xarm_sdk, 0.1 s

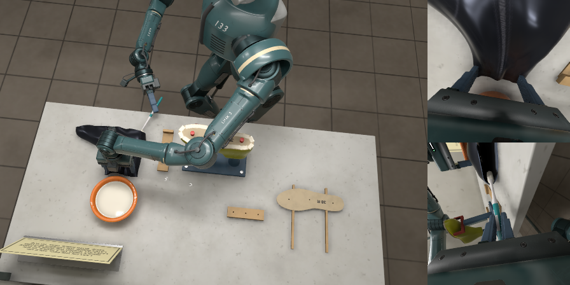R 370 50 37, 7 94 -33, 2 -34 -94, 11. L 571 216 25, 6 7 -100, -88 48 -1, 85. Base. Camera 472 712 1346, -18 -32 -93, -91 40 4
right.set_servo_cartesian([370.4, 49.8, 37.3, -109.5, -2.6, -3.5])
right.set_gripper_position(89)
left.set_servo_cartesian([571.2, 215.9, 25.2, -179.2, 5.2, -118.7])
left.set_gripper_position(660)
base.move(0.0, 0.0, 0.0)

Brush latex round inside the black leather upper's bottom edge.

right.set_servo_cartesian([368.9, 50.9, 43.5, -100.6, 6.6, -5.2])
right.set_gripper_position(0)
left.set_servo_cartesian([570.2, 216.9, 21.2, -179.3, 5.2, -118.6])
